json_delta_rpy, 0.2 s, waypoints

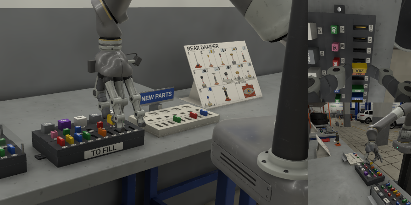R 510 280 965, -3 -1 -100, -95 -30 4, 21, tips 0 -24 174, 30 100 174, 0 21 177, -30 94 176. Camera -499 547 1317, 89 -35 -29, -35 -94 4

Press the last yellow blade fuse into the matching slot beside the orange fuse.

{"arm": {"position": {"x": -0.7, "y": 2.4, "z": -11.2}, "rotation": {"roll": 0.3, "pitch": 0.0, "yaw": 0.1}, "grip": 0.04, "thumb": {"thumb_x": 0.0, "thumb_y": 33.0, "thumb_z": -16.7}, "index": {"index_x": 0.0, "index_y": -0.3, "index_z": 0.1}, "middle": {"middle_x": 0.0, "middle_y": -49.7, "middle_z": -31.5}, "ring": {"ring_x": 0.0, "ring_y": -0.2, "ring_z": 0.1}}}
